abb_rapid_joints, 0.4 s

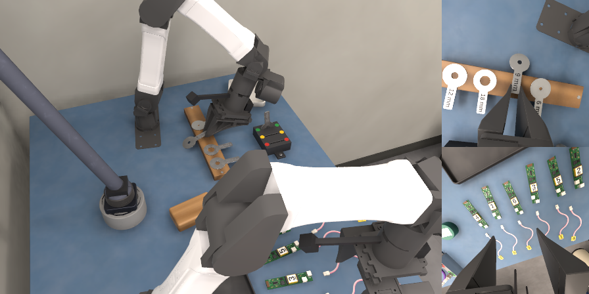R joints 0 25 74 82 89 2, 397 -293 121, -1 2 -100, 3 100 2, 75. L joints 17 12 119 68 81 25, 221 203 34, -36 -6 -93, -17 98 1, 14. Camera 138 -543 740, 11 69 -71, 99 -16 0
T_ROB_R: MoveAbsJ [0.3,25.2,73.8,81.6,88.6,2.1], vmax, fine, tool0;
T_ROB_R: g_MoveTo 75.0;
T_ROB_L: MoveAbsJ [16.8,12.5,118.9,68.3,80.6,25.3], vmax, fine, tool0;
T_ROB_L: g_MoveTo 14.0;

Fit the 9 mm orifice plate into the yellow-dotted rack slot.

T_ROB_L: MoveAbsJ [16.8,11.8,117.7,70.0,80.4,24.3], vmax, fine, tool0;
T_ROB_L: g_MoveTo 3.8;
